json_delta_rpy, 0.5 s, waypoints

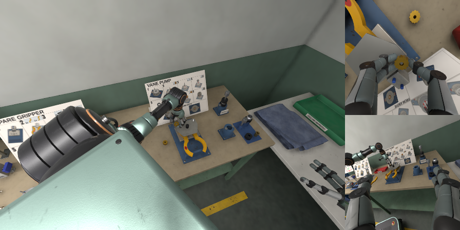R 600 -176 1147, 16 97 -16, 92 -21 -33, 126, tips 0 -75 146, 12 74 147, -12 74 147. L 492 418 971, 0 1 -100, -35 94 1, 20, tips 0 19 145, 12 -18 146, -12 -19 146. Base. Head 46 51. Camera 107 55 1701, 44 45 -77, 72 -70 0

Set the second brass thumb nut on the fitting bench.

{"right": {"position": {"x": 0.4, "y": -0.2, "z": -0.3}}, "left": {"position": {"x": 0.3, "y": -1.8, "z": 1.1}, "rotation": {"roll": -0.1, "pitch": -0.2, "yaw": 65.6}, "grip": 0.04, "thumb": {"thumb_x": 0.0, "thumb_y": -20.0, "thumb_z": -8.0}, "index": {"index_x": 0.0, "index_y": 16.4, "index_z": -6.0}, "middle": {"middle_x": 0.0, "middle_y": 14.3, "middle_z": -5.0}}, "base": {"forward": 0.1, "left": 0.0, "turn_left": 0.0}}
